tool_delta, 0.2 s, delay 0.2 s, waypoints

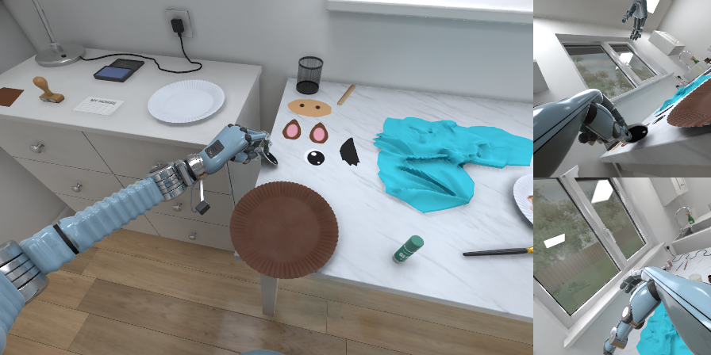R 305 49 354, -38 30 87, 91 -3 41, 108, tips 16 23 126, 25 155 127, 7 155 127, -11 156 122, -28 156 103. L -7 436 451, 59 71 39, -60 71 -38, 0, tips 18 -75 126, 19 -90 127, 7 -67 79, -9 -62 67, -21 -61 59. Camera 478, 0 77 64, 100 0 0

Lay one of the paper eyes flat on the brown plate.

R501500500 L500487495500500500500t499496499i501505499m500501495r499500494l501500495
